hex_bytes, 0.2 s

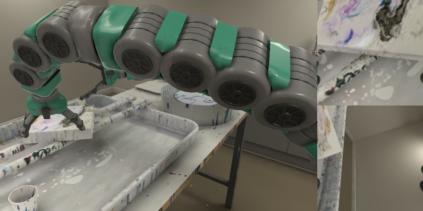R -304 263 908, -95 13 -27, -19 -96 20, 126, tips 0 -75 146, 12 74 147, -12 74 147. L -293 327 616, -16 87 46, 97 4 26, 126, tips 0 75 145, 12 -74 147, -12 -74 147. Camera 489, 1 38 93, 100 -2 0

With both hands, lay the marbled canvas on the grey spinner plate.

7DA7618CC8008008000008008008008008008008008008007CE7FB8E2800800800000800800800800800800800800800
